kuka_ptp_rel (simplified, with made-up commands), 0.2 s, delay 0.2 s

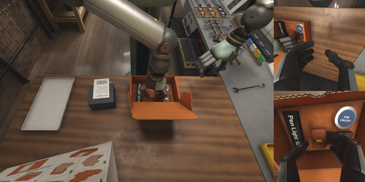R joints 97 8 -117 91 -64 5 87, 505 -11 45, 1 0 -100, 6 100 0, 57, tips 0 -39 145, 23 36 146, 0 36 147, -23 37 147. L joints 112 59 -113 123 -64 7 61, 475 217 174, 12 -25 -96, 9 97 -25, 29, tips 0 24 145, 23 -23 146, 0 -23 146, -23 -23 147. Torso joints 787. Base. Camera 823 -118 612, -52 4 -86, 6 100 2

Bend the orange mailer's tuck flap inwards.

R: PTP_REL {A1 2.43, A2 0.66, A3 2.01, A4 1.09, A5 -2.20, A6 2.19, A7 0.37}
R: GRIP(57.0)
L: PTP_REL {A1 -0.02, A2 -0.03, A3 -0.01, A4 -0.09, A5 0.01, A6 0.03, A7 -0.06}
L: GRIP(29.2)
